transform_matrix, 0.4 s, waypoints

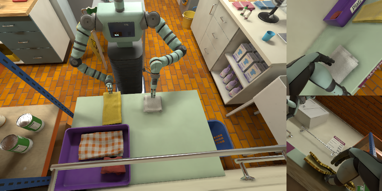R 485 -115 848, 96 20 -18, 18 0 98, 33, tips 13 19 104, 18 62 105, 4 67 105. L 524 194 911, -5 1 -100, -100 7 5, 81, tips 13 10 104, 18 -87 105, 3 -89 105. Base. Camera 1023 79 1716, -50 5 -86, 8 100 1
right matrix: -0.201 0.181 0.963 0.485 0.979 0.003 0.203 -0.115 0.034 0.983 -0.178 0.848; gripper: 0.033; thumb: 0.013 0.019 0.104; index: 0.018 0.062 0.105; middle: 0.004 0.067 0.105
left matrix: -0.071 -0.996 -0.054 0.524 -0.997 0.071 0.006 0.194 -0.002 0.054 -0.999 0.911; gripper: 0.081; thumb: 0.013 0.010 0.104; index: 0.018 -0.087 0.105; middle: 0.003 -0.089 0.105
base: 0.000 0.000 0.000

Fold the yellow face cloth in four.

right matrix: -0.201 0.180 0.963 0.485 0.979 0.003 0.204 -0.115 0.034 0.984 -0.177 0.850; gripper: 0.026; thumb: 0.013 0.024 0.103; index: 0.018 0.057 0.104; middle: 0.004 0.063 0.105
left middle: 0.003 -0.088 0.105
